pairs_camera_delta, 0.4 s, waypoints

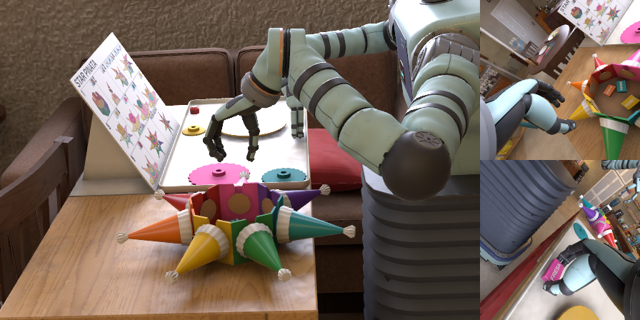R 143 -73 1976, 6 92 38, -5 38 -92, 37, tips 13 13 104, 17 62 105, 3 63 105. L -7 -10 1325, 6 92 38, 95 6 -31, 36, tips 13 -15 105, 18 -64 105, 3 -64 105. Base. Camera 716, -7 -92 -38

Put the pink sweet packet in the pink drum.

R: position x=-25 y=-12 z=-80 rotation rx=+0.5 ry=+4.0 rz=+1.6 grip=-15 thumb thumb_x=+1 thumb_y=+15 thumb_z=-2 index index_x=+0 index_y=-10 index_z=-2 middle middle_x=+0 middle_y=-5 middle_z=-1 | L: position x=+0 y=+0 z=+0 thumb thumb_x=+0 thumb_y=+1 thumb_z=+0 middle middle_x=+0 middle_y=+0 middle_z=+0 | base forward=+0 left=+0 turn_left=+0.0
